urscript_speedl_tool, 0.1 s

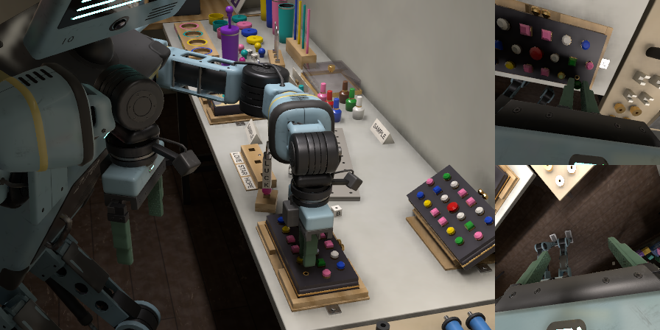R -153 567 805, 0 100 0, -23 0 -97, 110. L 105 745 979, -1 100 0, 22 0 -98, 14. Base. Camera 827, 0 50 87, 100 0 0

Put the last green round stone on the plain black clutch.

speedl(in_tool([0.000, 0.000, 0.000, 0.00, 0.00, 0.00]), a=5) # right
rq_move(0) # right
speedl(in_tool([0.002, -0.010, 0.052, 0.00, 0.00, 0.00]), a=5) # left
rq_move(255) # left
set_base([0.000, 0.000, 0.00])
